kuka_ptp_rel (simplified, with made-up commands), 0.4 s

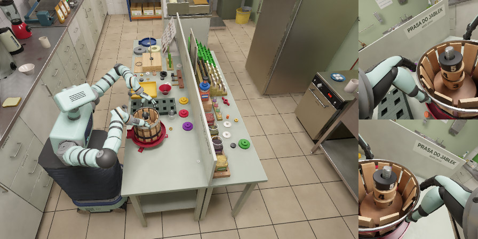R joints 123 56 -76 123 104 -98 147, 485 -15 227, 9 33 -94, 97 -22 1, 76, tips 6 -4 104, 15 85 105, 4 84 105. L joints 94 81 -52 124 106 -81 95, 511 147 227, -2 -34 -94, -100 9 -1, 75, tips 7 5 104, 14 -85 104, 3 -82 105. Torso joints 146. Base. Camera 673 -872 1221, 3 67 -74, 100 -5 0

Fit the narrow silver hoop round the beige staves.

R: PTP_REL {A1 -2.75, A2 -0.54, A3 -1.50, A4 1.96, A5 -4.41, A6 0.90, A7 1.99}
R: GRIP(72.9)
L: PTP_REL {A1 -3.72, A2 0.18, A3 -0.56, A4 1.93, A5 -4.77, A6 2.93, A7 0.21}
L: GRIP(73.1)
